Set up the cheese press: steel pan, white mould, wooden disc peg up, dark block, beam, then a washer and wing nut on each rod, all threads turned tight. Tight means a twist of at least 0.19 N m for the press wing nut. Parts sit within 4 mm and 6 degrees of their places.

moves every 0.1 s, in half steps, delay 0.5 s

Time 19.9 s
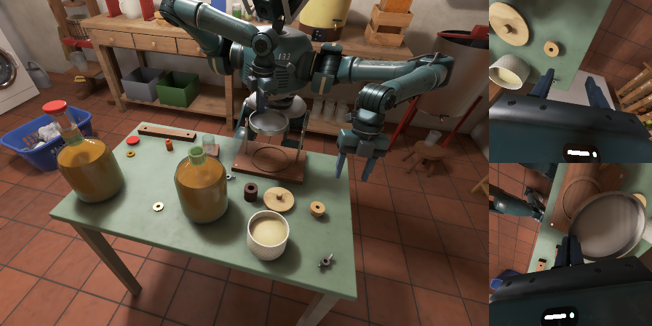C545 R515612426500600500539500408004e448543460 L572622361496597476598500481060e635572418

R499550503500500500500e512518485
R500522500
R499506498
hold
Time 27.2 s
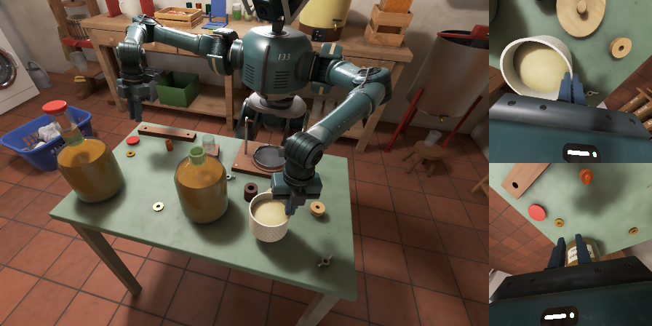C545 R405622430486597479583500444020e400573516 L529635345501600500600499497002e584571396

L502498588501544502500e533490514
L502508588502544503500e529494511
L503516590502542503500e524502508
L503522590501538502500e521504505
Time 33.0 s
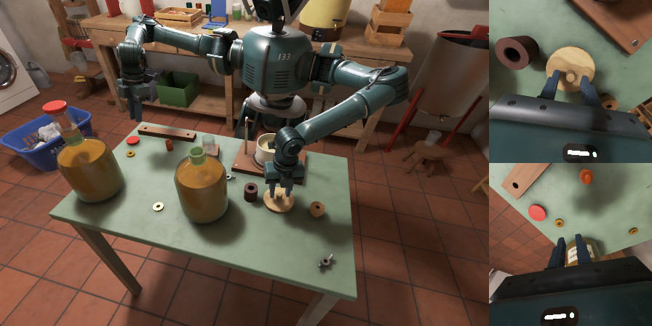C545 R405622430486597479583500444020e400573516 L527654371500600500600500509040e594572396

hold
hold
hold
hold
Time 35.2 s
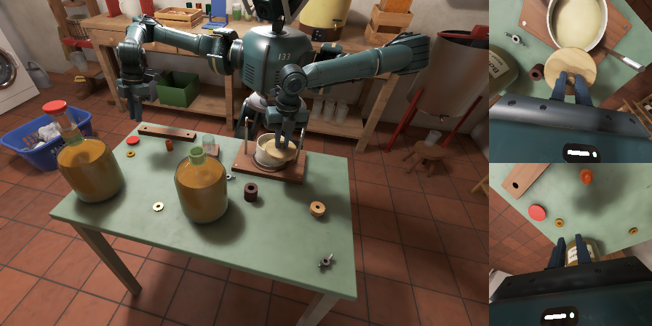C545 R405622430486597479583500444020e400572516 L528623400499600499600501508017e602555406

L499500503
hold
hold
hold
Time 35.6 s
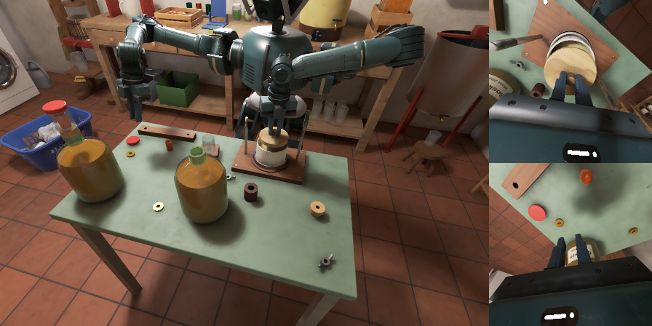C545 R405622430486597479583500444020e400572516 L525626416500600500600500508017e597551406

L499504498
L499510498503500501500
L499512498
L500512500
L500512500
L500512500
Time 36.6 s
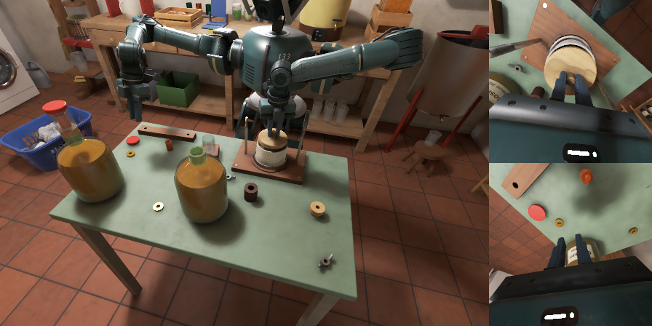C545 R405622430486597479583500444020e400572516 L525629417499600502600501508017e597553405

hold
hold
hold
L500512500
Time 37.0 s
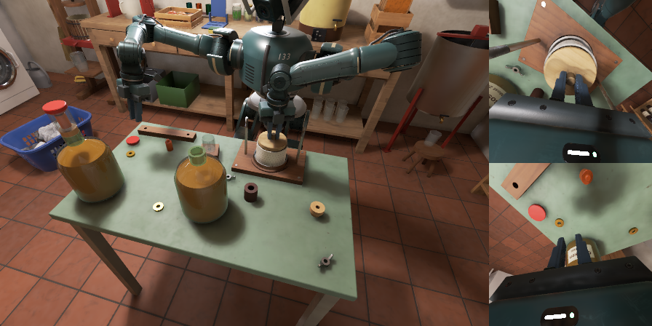C545 R405622430486597479583500444020e400572516 L525631417499600502600500508017e596554404

L500524500
L500524500
L500514500500500500518
hold
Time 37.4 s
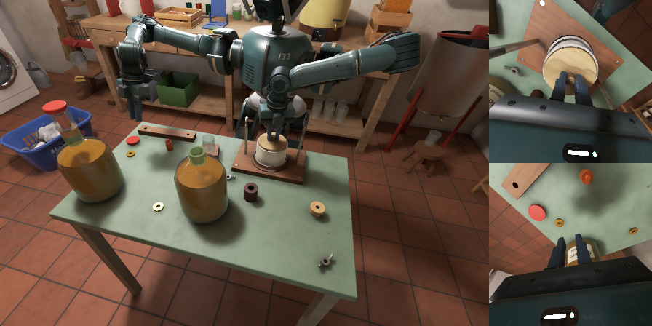C545 R405622430486597479583500444020e400572516 L525633417499600502600500508017e596554404

L500502500
hold
hold
hold
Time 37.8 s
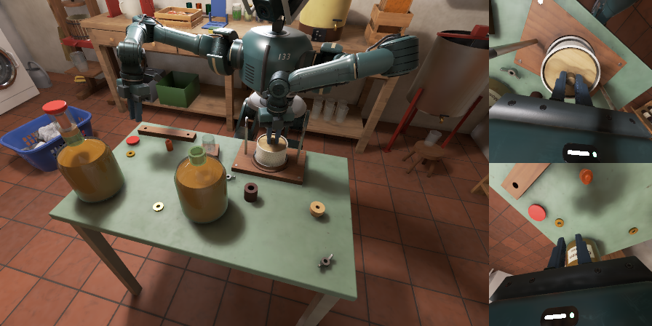C545 R405622430486597479583500444020e400572516 L525637417499600502600501508017e595556403

L500482500e503486508
L498464497
L494466480500504500500
L486478458500508500531
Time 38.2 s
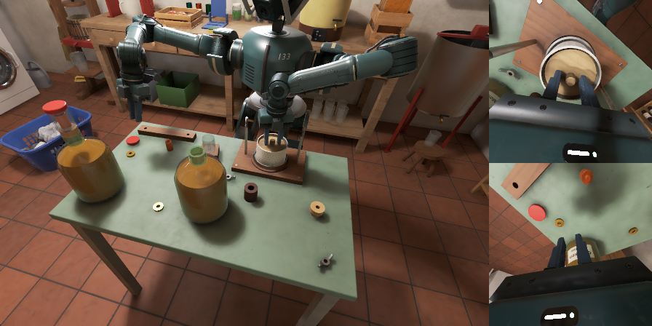C545 R405622430486597479583500444020e400572516 L525638417499600502600500508035e594556403

L475490430500518500500
L466498410500530500500e473522485
L461508403499538498500e462524482
L456516406497542499500e454532478
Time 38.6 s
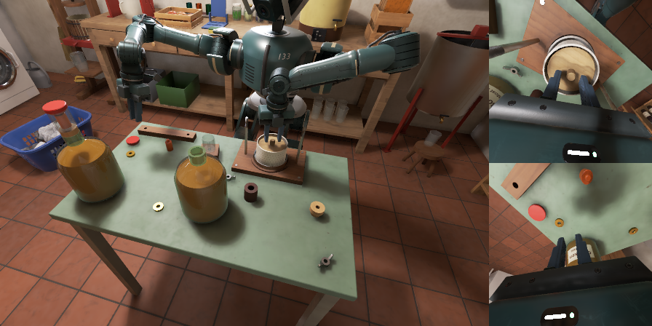C545 R405622430486597479583500444020e400572516 L524633416499600501600501507035e595554404

L452530411498540501500e447536478
L452542419498536501500
L459542431497528499500
L470536448497518499500
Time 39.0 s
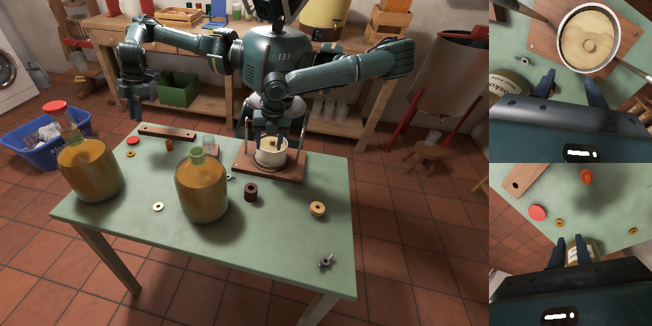C545 R405622430486597479583500444020e400573516 L518631400500600502600500490061e593557402

L482524469498508501500
L492512484
hold
hold
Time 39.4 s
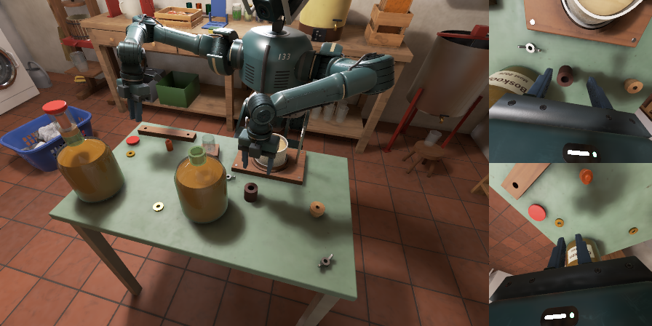C545 R405622430486597479583500444020e400572516 L508638382500600501593500463066e581565397

hold
L500500500
hold
hold
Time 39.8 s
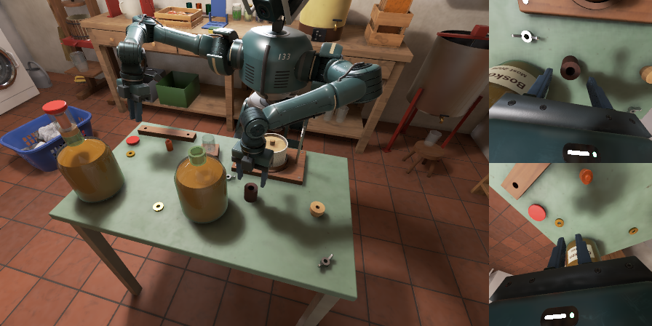C545 R405622430486597479583500444020e400572516 L504642376500600500591500458066e575570396

L499520498500502500500
L499540498
L500544500
L500538500
L500532500
L500526500
L500520500
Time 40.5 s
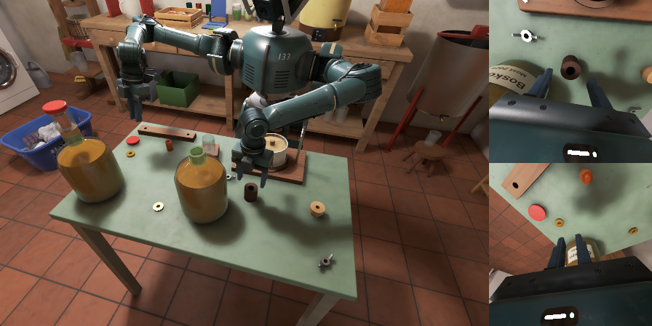C545 R405622430486597479583500444020e400572516 L504644375500600500590500457066e575571396

L500514500
hold
hold
L500500500500500500460
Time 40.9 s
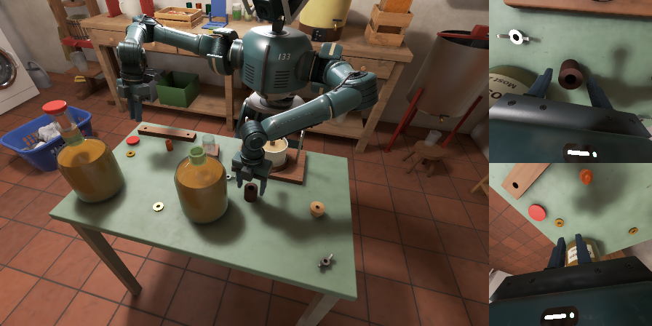C545 R405622430486597479583500444020e400572516 L504652375500600500590500457066e574576395

L500500500500500500460
L500500500500500500460
L500500500500500500460
L500500500500500500460
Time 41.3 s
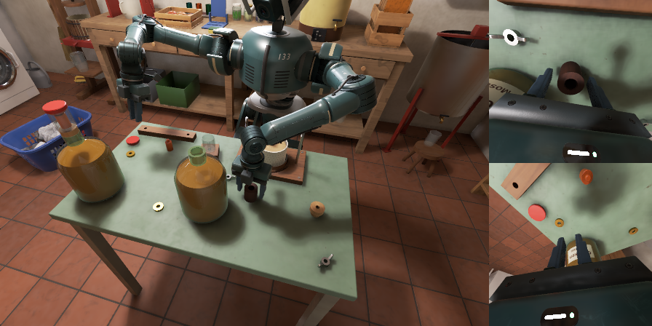C545 R405622430486597479583500444020e400572516 L504655375500600500590500457066e574577394

L500500500500500500490
L500500500500500500490
L500500500500500500490
hold
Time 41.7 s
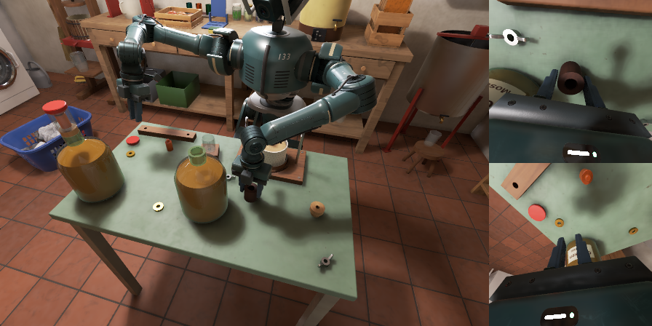C545 R405622430486597479583500444020e400572516 L504655375500600500590500457044e574577394

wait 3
L500480500
L502454503
L510426518500498500500e519452511
L519410535500494500500
L530406555500488500500
L538414571500484500500
L543424582502482499500
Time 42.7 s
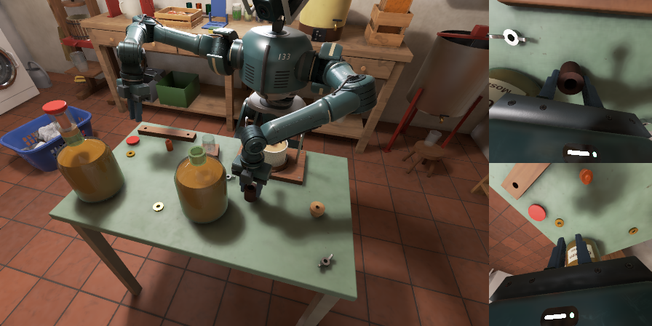C545 R405622430486597479583500444020e400572516 L504654375500600500590500457042e574576394

L546436590502480499500e553452529
L546456597502480499500e551458529
L544478601502482499500e544468526
L534500586502488499500e528480517
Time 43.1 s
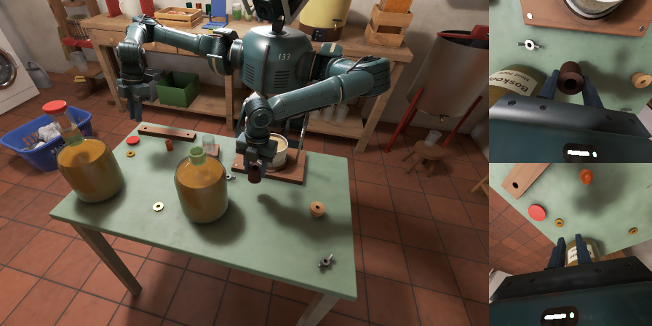C545 R405622430486597479583500444020e400573516 L508636383500600499592500461042e581565397

L523514566502492499500e516490509
L514516542503494501500e508496504
L507508522e504498502
L503502508500500500500e502500499
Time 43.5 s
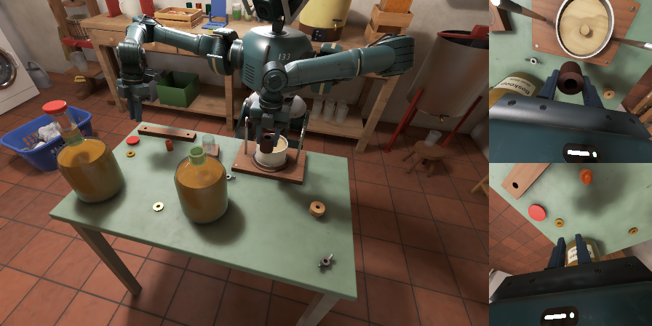C545 R405622430486597479583500444020e400573516 L518622402500600499597500475042e593555403

hold
hold
hold
L500500500
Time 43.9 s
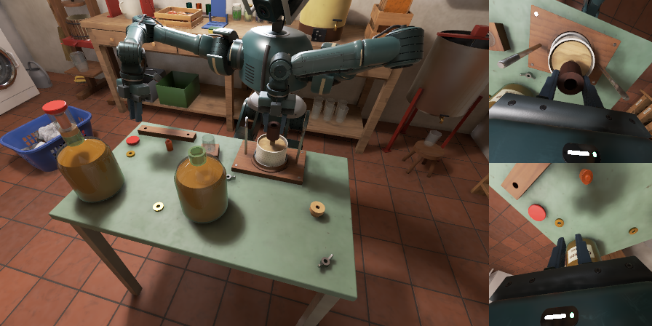C545 R405622430486597479583500444020e400573516 L524623416500600500598500482042e597552406

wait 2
L502516499
L501530497
L501532497
L500526500
L501520502
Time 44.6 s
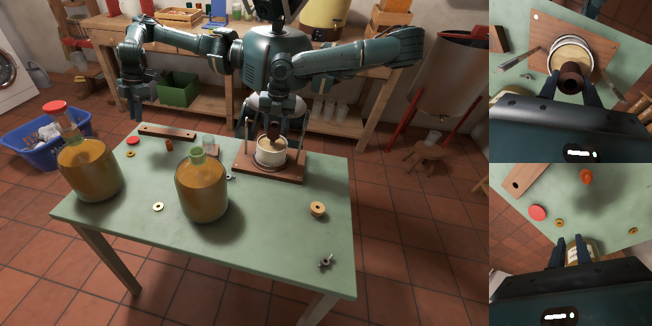C545 R405622430486597479583500444020e400572516 L525624417500600500598500482042e597552406

L500516500
L500510500
L500506500500500500518
hold
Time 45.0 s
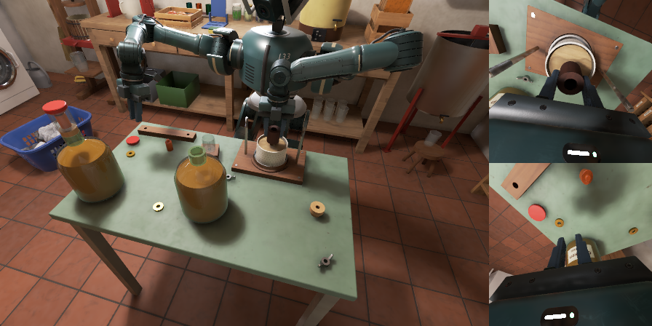C545 R405622430486597479583500444020e400572516 L525629417500600500598500482042e597554404

hold
hold
hold
hold
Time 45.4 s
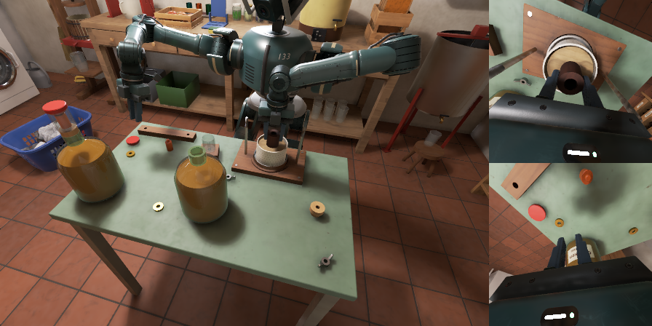C545 R405622430486597479583500444020e400572516 L525632417500600500598500482042e596555403

R507508510500508500500 L500480500
R513518523500520500540 L501460497e512482514
R519530535502536499540 L509450484e521482517
R526538545502550499540 L520448469
R528542549502562499500e495526511 L537454441496500501500
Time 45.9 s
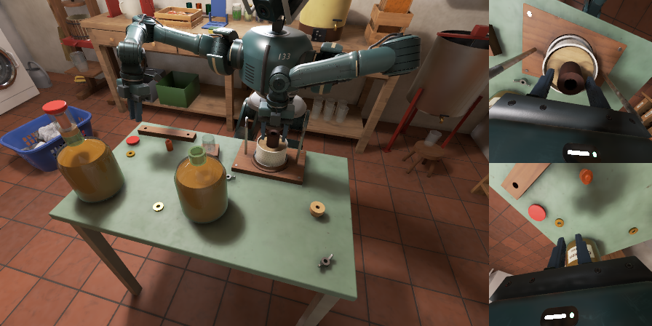C545 R405622430486597479583500444020e400572516 L525633417500600500598500482060e596555403

R526542550502568499500e496524505 L551462415491500501500
R526542550502570496500e497516507 L562474403489500502500
R528540549502572496500 L568484401487500502500
R529540550501570497500 L572496403484500501500
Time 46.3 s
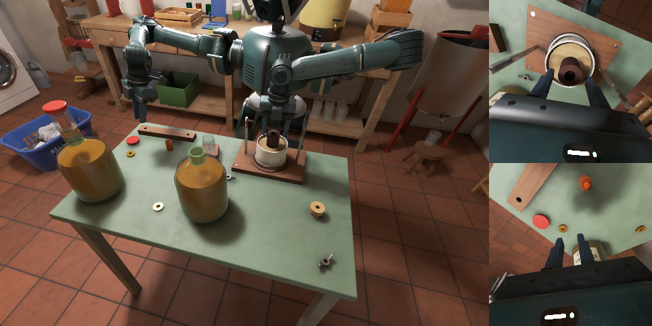C545 R407626435484597482574500432031e400574518 L526625416500600500598500482060e598553406

R531542549501564497500 L573506405484500501500e557530520
R526536543501550497500 L579514410485500503500
R521528534500534500500e498522511 L583520415485500503500
R515518522500520500500 L586526423488500501500
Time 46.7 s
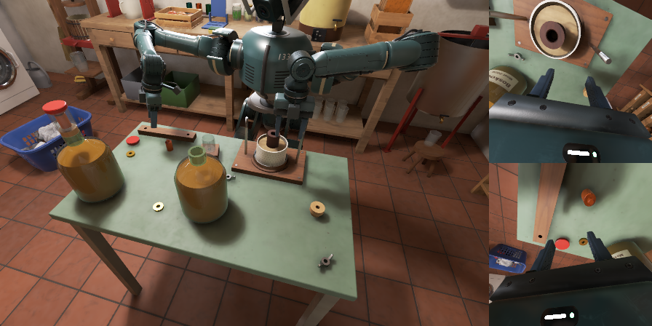C545 R413635445479597493533500406062e399579520 L536617399498600495598501482060e612556409

R507510510 L581524434490500499500
R502504503500504500500 L565516449493500500500
R501500502500502500500 L544508468496500501500
L520504484
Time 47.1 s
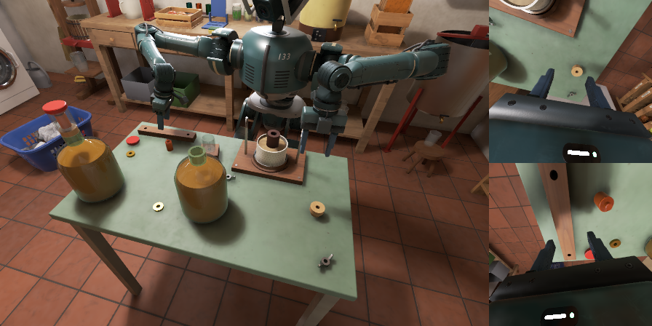C545 R419644456480598503487500401062e399582522 L552617378496599484598501481060e625563413

L506502494
hold
hold
R497520495499496498500
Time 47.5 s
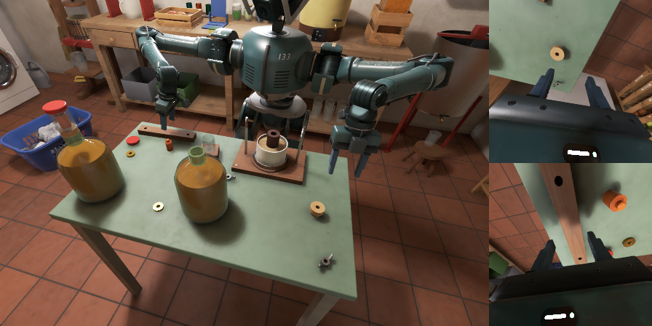C545 R422647459480598505477500403062e398584523 L569622363495597477598501481060e634572418

R496538491499494498500
R498542494
R499536498
R500528500
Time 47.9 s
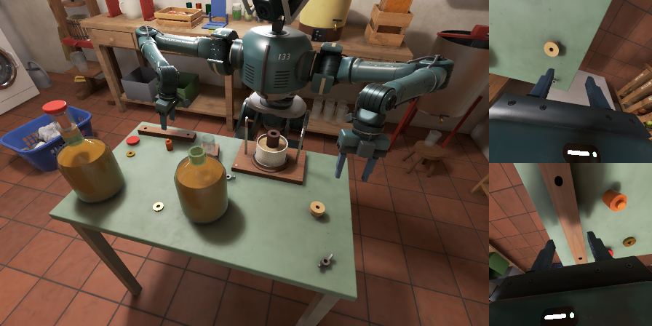C545 R421647459480598505477500403062e398584523 L572622361495597476598500481060e636573418

R500524500
R500518500
R500512500
R500506500
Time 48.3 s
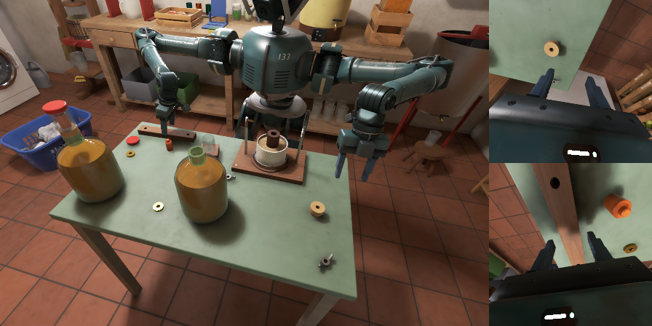C545 R421653458481598504480500402062e398585522 L572622361495597476598500481060e635573418

hold
hold
R500500500500500500460
R500500500500500500460
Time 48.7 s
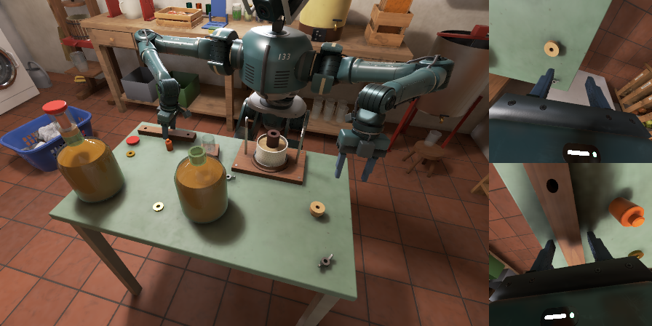C545 R421658458481598504480500402062e398586521 L571622361495597476598500481060e635573418

R500500500500500500460
R500500500500500500460
R500500500500500500460
R500500500500500500490
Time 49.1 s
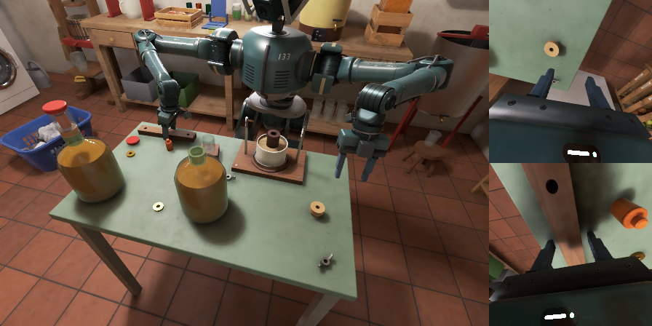C545 R421659458481598504480500402062e398587520 L571622361495597476598500481060e635573418

R500500500500500500490
R500500500500500500490
hold
hold
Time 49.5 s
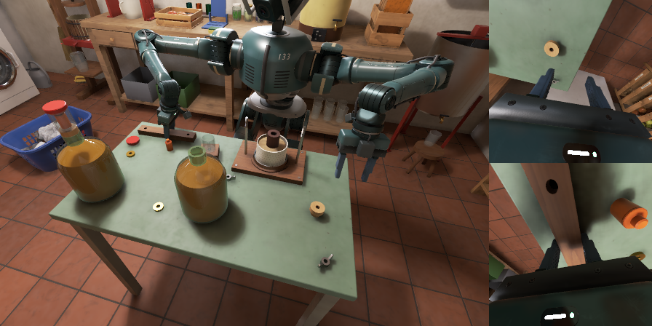C545 R421659458481598504480500402040e398587520 L571622361495597476598500481060e635573418

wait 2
R500478500
R503452498
R514422486
R528402469
R547402451
R564414438
R576430427
R584442424500502500500
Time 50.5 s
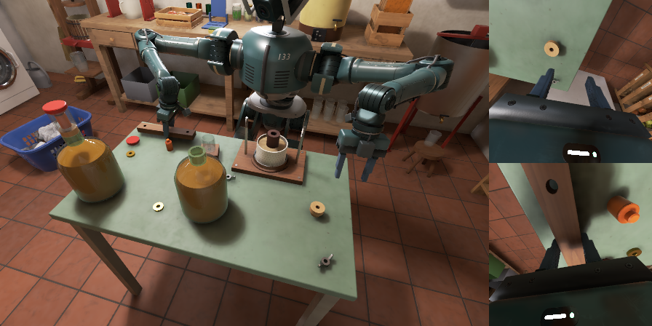C545 R421654457481598504480500402040e398586521 L571622361495597476598500481060e635573418

R591452424500504500500
R595460426498504501500e557454394
R599466428497504499500e567458399
R602470433499506498500e574466406
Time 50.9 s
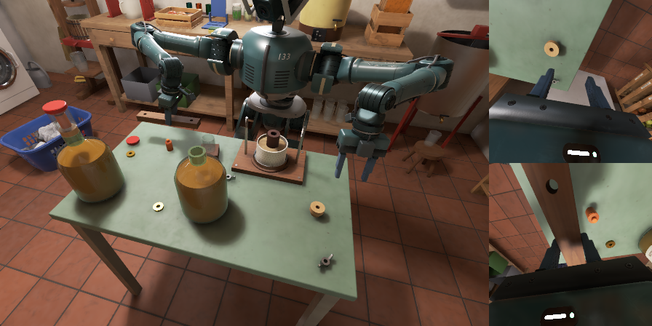C545 R431634448481598504480500402040e399576508 L571622361495597476598500481060e635573418

R607474440500506500500e581472412
R612476444498504501500e588478416
R615478449e592482426
R616480453e599486436
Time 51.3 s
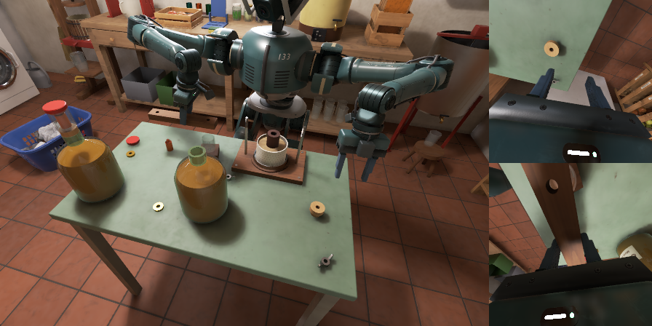C545 R450623431480598505477500403040e409565483 L571622361495597476598500481060e635573418

R619480458
R620478463
R619480466
R617482469
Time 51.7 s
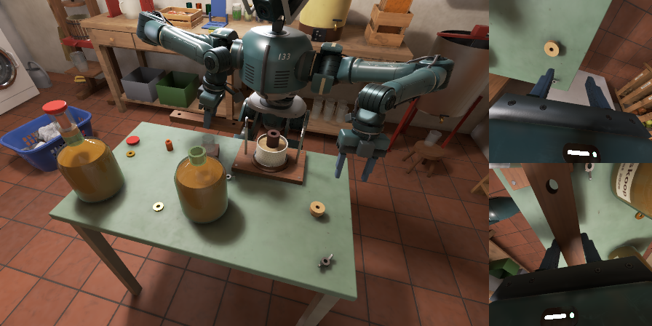C545 R474617418480598506473500404040e427558463 L571622361495597476598500481060e635573418

R599486475
R574488481
R545492489
R523496494
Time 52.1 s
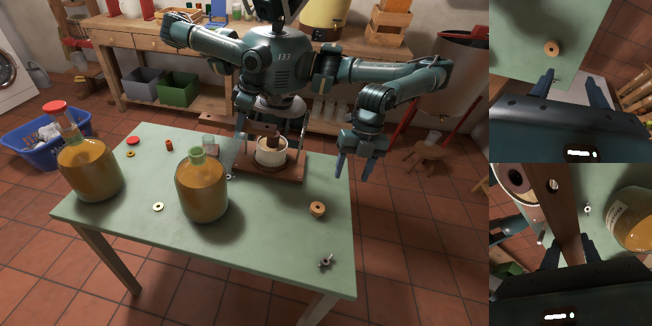C545 R500613409480598506473500404040e450556450 L571622361495597476598500481060e635573418

R508498497500502500500
hold
R499500498500500500500
hold
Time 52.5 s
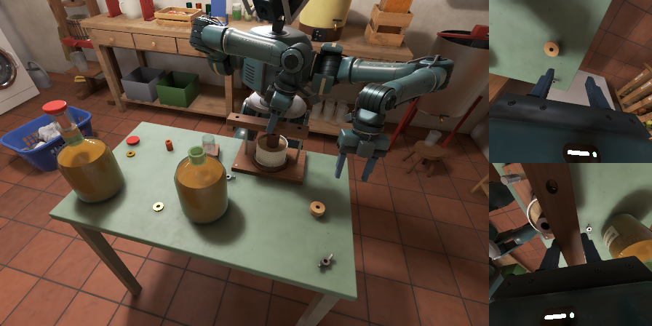C545 R522610403480598506473500404040e472558444 L572622361495597476598500481060e635573418

hold
hold
R504500517
R507500536500498500500
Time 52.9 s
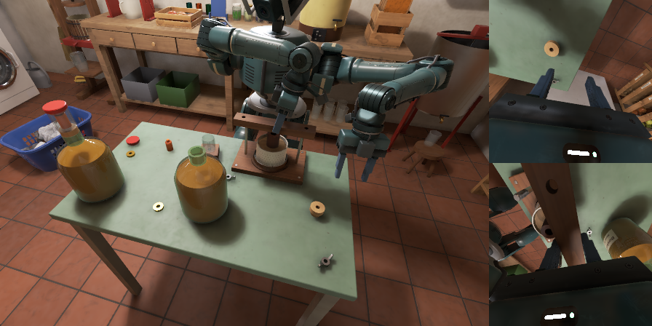C545 R525609402481598506472500404040e476558444 L571622361495597476598500481060e635573418

R511502548
R510504551500498500500e485482510
R511504548
R508504540500498500500
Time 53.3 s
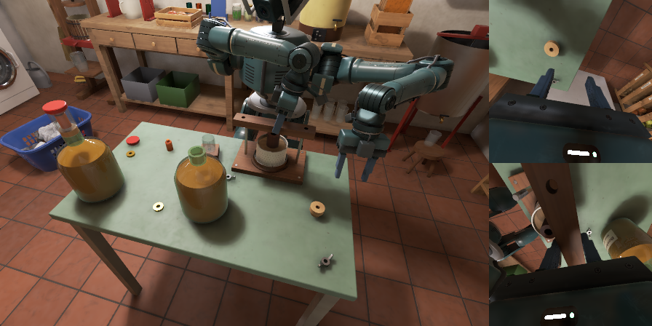C545 R525609403481598506473500404040e475558444 L572622361495597476598500481060e635573418

R506508523
R502510506
R500512500
R500512500
